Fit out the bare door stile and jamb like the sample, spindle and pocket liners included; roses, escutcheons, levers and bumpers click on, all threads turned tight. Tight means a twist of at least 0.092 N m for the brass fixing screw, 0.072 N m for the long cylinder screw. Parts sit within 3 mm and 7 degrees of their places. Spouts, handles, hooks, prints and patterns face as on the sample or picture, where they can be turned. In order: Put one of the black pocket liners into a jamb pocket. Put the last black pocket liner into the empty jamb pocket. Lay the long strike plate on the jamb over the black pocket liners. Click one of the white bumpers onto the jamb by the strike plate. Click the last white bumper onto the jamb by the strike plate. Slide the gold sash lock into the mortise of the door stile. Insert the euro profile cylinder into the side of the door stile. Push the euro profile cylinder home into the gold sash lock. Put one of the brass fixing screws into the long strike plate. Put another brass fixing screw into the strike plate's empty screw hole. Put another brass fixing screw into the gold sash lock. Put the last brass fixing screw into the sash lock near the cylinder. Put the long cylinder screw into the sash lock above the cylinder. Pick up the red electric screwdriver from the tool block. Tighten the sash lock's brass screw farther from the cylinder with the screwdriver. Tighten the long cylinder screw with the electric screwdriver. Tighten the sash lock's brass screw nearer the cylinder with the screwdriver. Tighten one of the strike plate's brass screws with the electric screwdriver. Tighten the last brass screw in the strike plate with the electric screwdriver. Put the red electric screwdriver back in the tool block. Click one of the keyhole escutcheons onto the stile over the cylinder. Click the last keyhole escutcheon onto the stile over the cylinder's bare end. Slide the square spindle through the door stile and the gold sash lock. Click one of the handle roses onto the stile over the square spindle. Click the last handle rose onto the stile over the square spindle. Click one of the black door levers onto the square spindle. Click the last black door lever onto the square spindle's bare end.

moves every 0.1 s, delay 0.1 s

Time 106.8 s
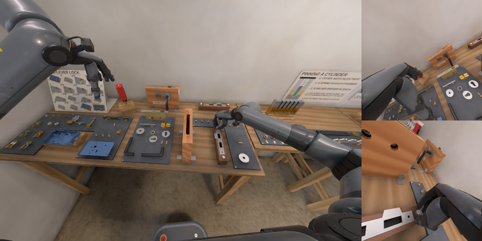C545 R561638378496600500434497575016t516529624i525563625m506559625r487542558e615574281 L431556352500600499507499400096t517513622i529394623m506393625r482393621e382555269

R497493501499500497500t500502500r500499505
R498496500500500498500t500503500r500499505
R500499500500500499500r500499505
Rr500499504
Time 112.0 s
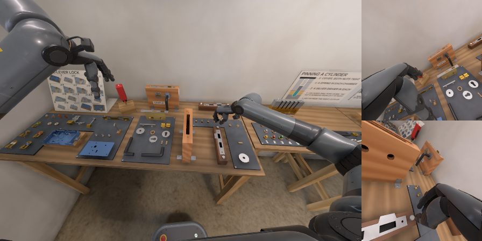C545 R561629378500600500434500575011t517533624i525561624m506561625r487540567e616570282 L431556352500600499507499400096t517513622i529394623m506393625r487461570e382555269

L506514511501501500500t500487502i499511501m500512500
L510522518501502500500t500488501i499512500m500512500r500500499
L513530524501502500500i499511500m500512500
L515534528502502500500i499511500m500512500
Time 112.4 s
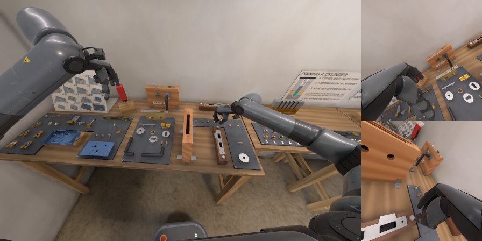C545 R561629378500600500434500575011t517533624i525561624m506561625r487540567e616570282 L434563359500600500506500400076t517500624i528408625m506407625r487460567e383558272

R500500500 L516537530502502500500i499512500m500512500
L517538530502502500500t500498498i499511500m500512500
L517538530502502500500t500492499i500505500m500505500
L516538530502503500500t500490500i500504500m500504500
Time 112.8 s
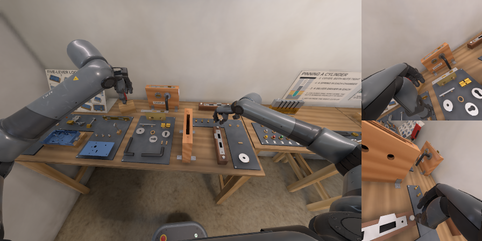C545 R561629378500600500434500575011t517533624i525561624m506561625r487540567e616570282 L441579371500600502503502400057t517496624i526422625m506422625r487460567e389565278

L516538530503503500500t500489500
L517538530503502500500t500497500i500504500m500503500
L517538531502502500500t501483497i499510498m500510497r500499498
L516537531502502500500t500497500i500500499m500501500r500499500
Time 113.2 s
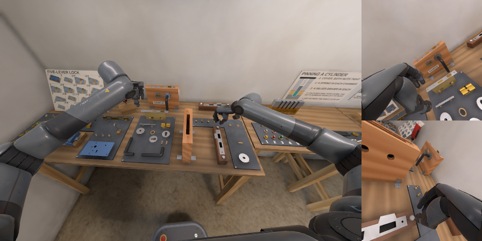C545 R561629378500600500434500575011t517533624i525561624m506561625r487540567e616570282 L447594382500600504499504400044t517485624i526425625m506425625r487460567e396572285

L516537531503502500500t500491499i500502499m500503499
L516538530503502500500t499504501i500495501m500495501r500500501
L515536529502502500500i500497501
L514531526502502499500
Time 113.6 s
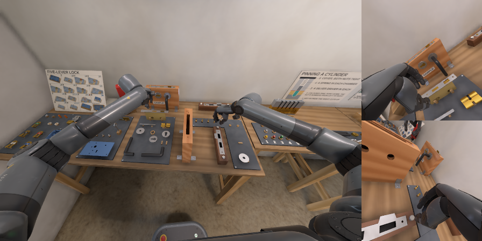C545 R561629378500600500434500575011t517533624i525561624m506561625r487540567e616570282 L455612397500600506496506400035t517479623i526427624m506427624r487459566e407578291

L511524520502502499500
L507516513
L503509507
L501504504501500500500
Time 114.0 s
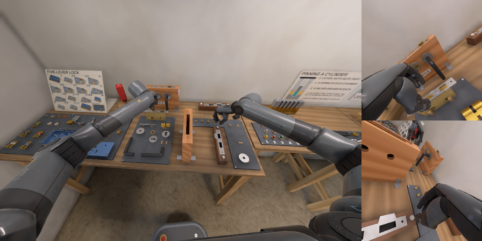C545 R561629378500600500434500575011t517533624i525561624m506561625r487540567e616570282 L459621405501600508494508401040t517481624i526425625m506425624r487459567e416580296

L501502502
hold
hold
hold
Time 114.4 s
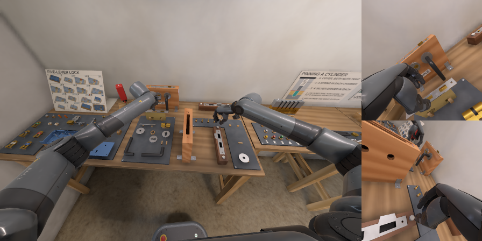C545 R561629378500600500434500575011t517533624i525561624m506561625r487540567e616570282 L459622406501600509493509401040t517481624i526425625m506425624r487459567e417580296

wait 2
L499507499e498499499
L498514499
L496520499
L497522498
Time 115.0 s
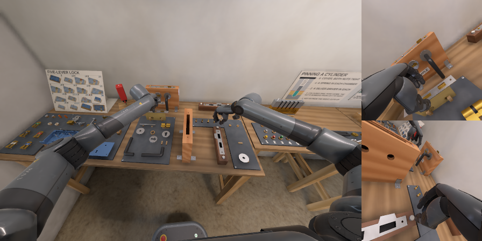C545 R561629378500600500434500575011t517533624i525561624m506561625r487540567e616570282 L458626406500600509493509401040t517481624i526425625m506425624r487459567e417581296

L498518499
L499512500
L500506500
L500503500
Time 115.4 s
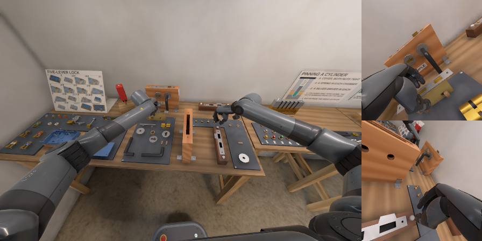C545 R561629378500600500434500575011t517533624i525561624m506561625r487540567e616570282 L458633405501600508493508401040t517481624i526425625m506425624r487459567e418584295

L500501500
hold
Lt500496500i500503500m500502501
Lt500494500i500505500m500504501
Lm500504500
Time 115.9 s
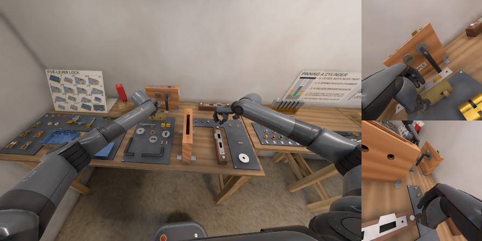C545 R561629378500600500434500575011t517533624i525561624m506561625r487540567e616570282 L458634405501600509494509401039t517481624i526426625m506425624r487459567e418584295

Lt500495500i500505500m500506500
Lt500496500i500505500m500506500
Lt500496500i500505500m500505500
Lt500496500i500505500m500506500
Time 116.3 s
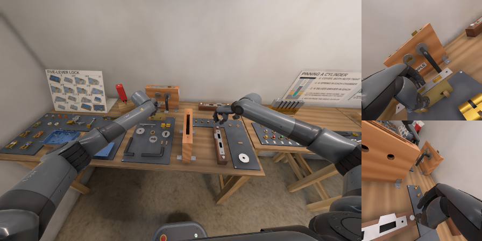C545 R561629378500600500434500575011t517533624i525561624m506561625r487540567e616570282 L458634405501600509493509401026t517474624i525432625m506432625r487459567e418584295

Lt500496500i499505500m500506500
Lt500496500i499505500m500506500
Lt500501500i499506500m500501500
Lt501491498i500505499m500505498
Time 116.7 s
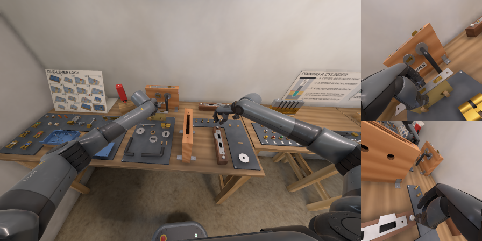C545 R561629378500600500434500575011t517533624i525561624m506561625r487540567e616570282 L458634405501600509493509401017t517471624i525437625m506438625r487459567e418584295

Lt503473490i499513495m500513494r500500498
Lt506458478i498520490m500521488r500500497
Lt507456475i498522489m500521488
Li498523489m500522488r500500497
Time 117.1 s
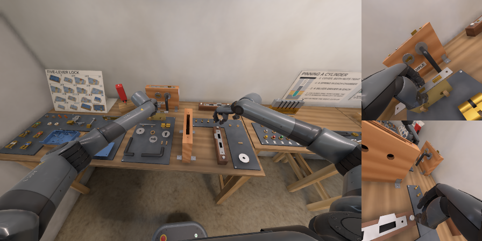C545 R561630378500600500434501575011t517533624i525561624m506561625r487540567e616570282 L458634405500600508494508401009t517466623i525440624m506440624r487459565e418584294

L501497499r500500497
hold
Li498524489r500500497
hold
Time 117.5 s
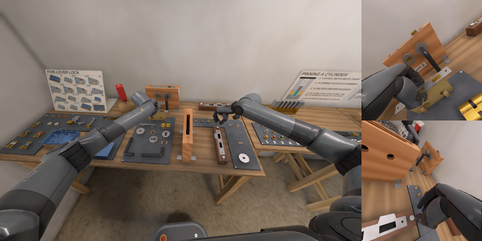C545 R561630378500600500434501575011t517533624i525561624m506561625r487540567e616570282 L458634405500600509493509401008t517465622i525440624m506440624r487459561e418584294

hold
Lt507460477m500523487r500499497
L500497498
L500495498
L500495498500500500500
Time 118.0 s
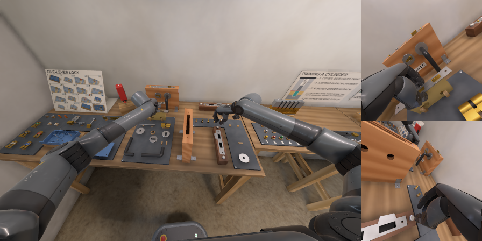C545 R561630378500600500434501575011t517533624i525561624m506561625r487540567e616570281 L458634405500600509493509401008t517465622i525440624m506440624r487458557e418584294

hold
L500498498
hold
L500496498
L500489498
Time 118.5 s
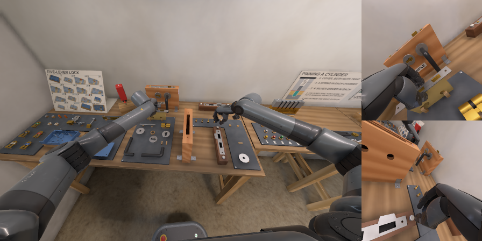C545 R561630378500600500434501575011t517533624i525561624m506561625r487540567e616570281 L458634405501600509493509401008t517465622i525440624m506440624r487458557e418584294

L500481499
L500473498
L501469497500499500500
L504465494500496500500
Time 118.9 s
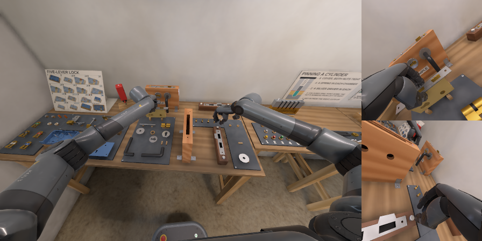C545 R561630378500600500434501575011t517533624i525561624m506561625r487540567e616570281 L458626405500600509493509401008t517465622i525440624m506440624r487458557e416582295

L510466490499492500500
L516470485500487500500e501495503
L521475481500483500500e505498504
L523477478500481500500e510499506
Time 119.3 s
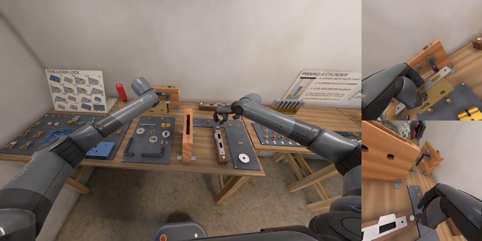C545 R561630378500600500434501575011t517533624i525561624m506561625r487540567e616570281 L463613400499600509508509401008t516465622i525440624m506440624r487458557e416580295

L524478478500481500500e515499508
L524477479500481500500e519498509
L523478479499481500500e521496510
L523478478499481500500
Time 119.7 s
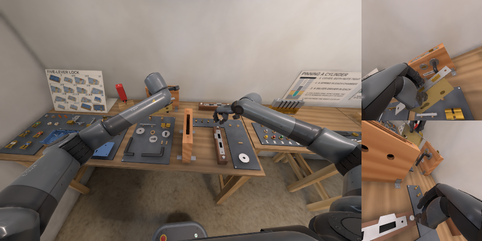C545 R561629378500600500434501575011t517533624i525561624m506561625r487540567e616570282 L472604391497600509535509407008t516465622i525440624m506440624r487458557e421579298

L523479478500481500500
L524479478500481500500
L523481479499482500500
L520485482499484500500
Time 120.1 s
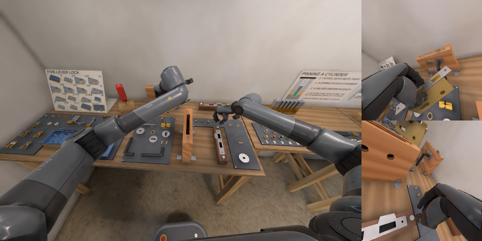C545 R561629378500600500434501575011t517533624i525561624m506561625r487540567e616570282 L481597383495600507557509418008t516465622i525440624m506440624r487458557e431578302

L519488485500487500500e514479510
L519489485500487500500e499447516
L518488482500484500500e498427516
L518488479499481500500e511427511
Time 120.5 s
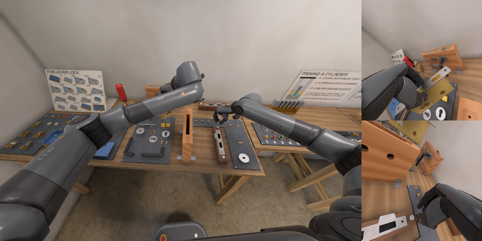C545 R561629378500600500434501575011t517533624i525561624m506561625r487540567e616570281 L490591376493600506575509434008t516465622i525440624m506440624r487458557e437567307

Re500500500 L520487478499481500500e522437505
L522487479499481500500e530447500
L522487479500481500500e533455496
L522487479500481500500e536462493
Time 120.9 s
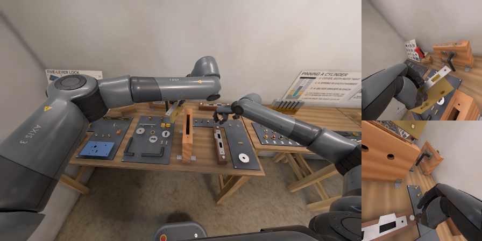C545 R561629378500600500434500575011t517533624i525561624m506561625r487540567e616570282 L499587367492600503590509458008t516465622i525440624m506440624r487458557e445540310

L522488479500481500500e537468490
L521489480500482500500e536473488
L519495482499484500500e532482488
L515501485499487499500e525490491
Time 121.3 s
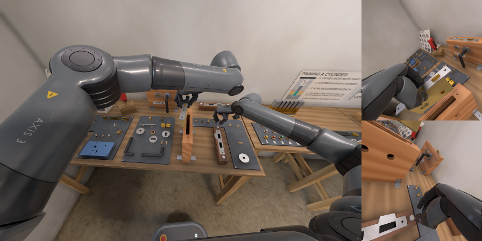C545 R561629378500600500434501575011t517533624i525561624m506561625r487540567e616570282 L508583358491600502598509484008t517465622i525440624m506440624r487458557e460526306

L509507491500493499500e515496495
L502509497e507499499
L499507499e503498499
L499503500500500500500e504495497
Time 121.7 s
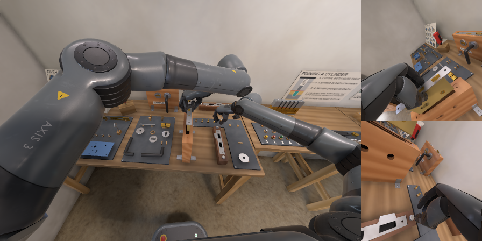C545 R561629378500600500434500575011t517533624i525561624m506561625r487540567e616570282 L511586355491600500599509493008t516465622i525440624m506440624r487458557e467524303

Le505495497
hold
L500498499500500500500
hold
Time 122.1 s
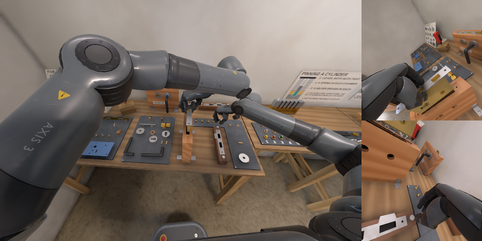C545 R561629378500600500434500575011t517533624i525561624m506561625r487540567e616570282 L511587355491600500599509493008t516465622i525440624m506440624r487458557e469522302

hold
L500499499
hold
hold
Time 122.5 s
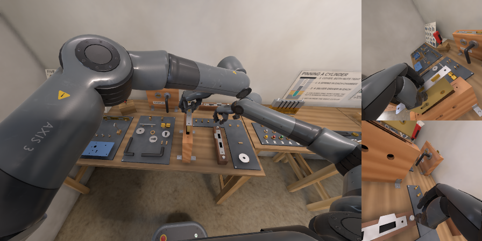C545 R561629378500600500434500575011t517533624i525561624m506561625r487540567e616570282 L512587355491600500599509493008t516465622i525440624m506440624r487458557e469522302

hold
hold
L499499500
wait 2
L500502499499500501500e505499498
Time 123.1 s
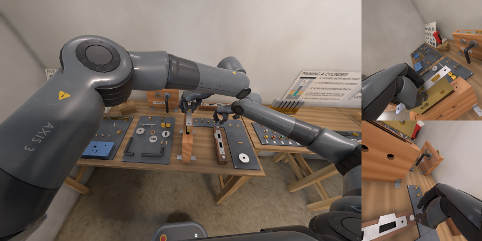C545 R561629378500600500434500575011t517533624i525561624m506561625r487540567e616570282 L511587355491600500599509493008t516465622i525440624m506440624r487458557e469523303

L499505500497500502500e509500497
L499505500497501502500e508501498
L500503500497501501500e508499497
L500502499e507498497
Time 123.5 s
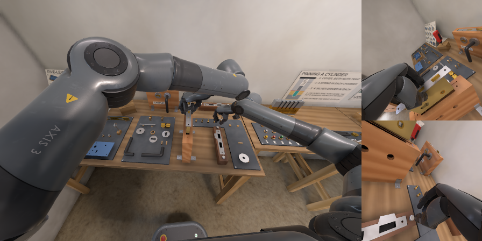C545 R561629378500600500434500575011t517533624i525561624m506561625r487540567e616570282 L511589355489599497599511492008t517465622i525440624m506440624r487458557e471523302

Le504497498
hold
hold
hold
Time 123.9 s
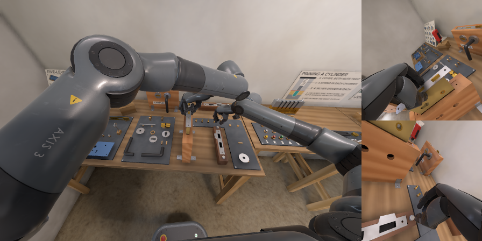C545 R561629378500600500434500575011t517533624i525561624m506561625r487540567e616570282 L511590355489599495599510492008t517465622i525440624m506440624r487458557e473522301

L500499500
L500500500500500501500e504499498
L500501499e506498497
L500501499e505497497
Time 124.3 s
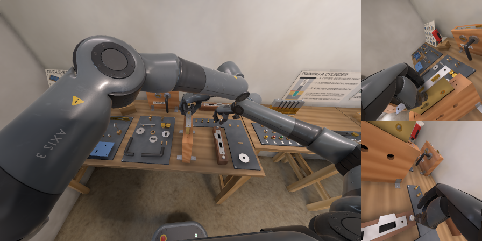C545 R561629378500600500434500575011t517533624i525561624m506561625r487540567e616570282 L511591355488599495599511492008t517465622i525440624m506440624r487458557e474522301

L499502500e504497497
L499502500e503498498
L500502499
L500502499
